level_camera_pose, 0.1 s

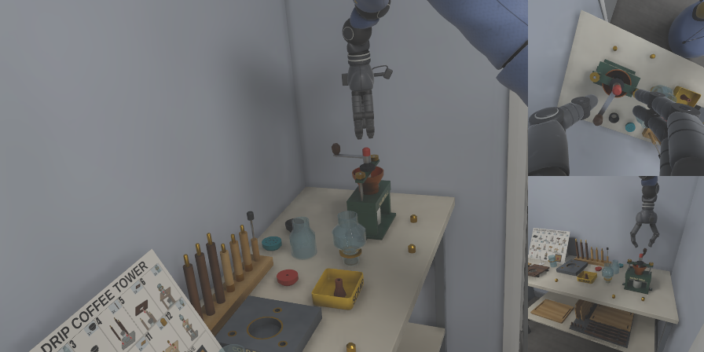R 213 529 1588, 1 100 0, -13 0 -99, 60, tips 0 -42 177, 15 40 178, -15 41 178. Base. Camera 1620, -5 37 93, 99 13 0
R553632647501600500487500401060t500500500i500500500m500500500 B500500500

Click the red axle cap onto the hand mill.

R553627647501600499487500401060
